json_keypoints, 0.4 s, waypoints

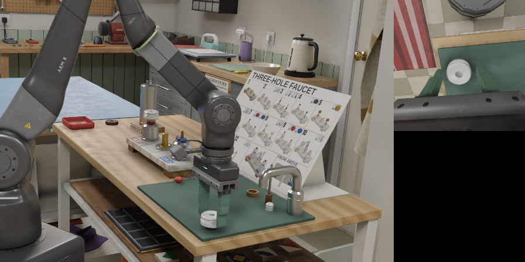R 308 -353 38, 0 0 -100, 46 89 0, 63. Base. Camera -631 -896 495, 82 52 -25, 55 -84 6
{"arm": {"points": [308.4, -353.1, 158.2, 289.0, -389.9, 38.3, 327.4, -316.4, 38.1]}, "base": [0.0, 0.0, 0.000]}

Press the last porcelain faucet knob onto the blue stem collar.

{"arm": {"points": [307.7, -352.9, 146.4, 297.5, -371.9, 26.4, 317.3, -333.8, 26.4]}, "base": [-0.1, -0.1, 0.000]}
